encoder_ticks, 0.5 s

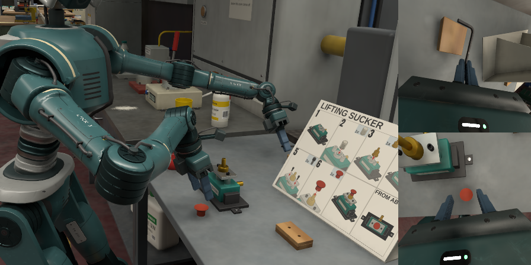R joints 65 39 -81 121 -125 81 49, 412 -79 71, 29 18 -94, 52 -85 0, 54. L joints 73 31 -73 32 -74 61 0, 691 301 66, 38 -44 -81, 8 -86 50, 4. Torso joints 433. Base. Camera 417 -1061 547, -2 95 -31, 100 4 5
2783,2490,1131,3427,622,2968,2606,54,2879,2398,1215,2409,1205,2737,2054,4,433,0,0,2048

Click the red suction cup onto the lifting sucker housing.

2728,2487,1098,3389,553,2913,2597,54,2850,2338,1238,2291,1229,2723,1963,0,433,0,0,2048
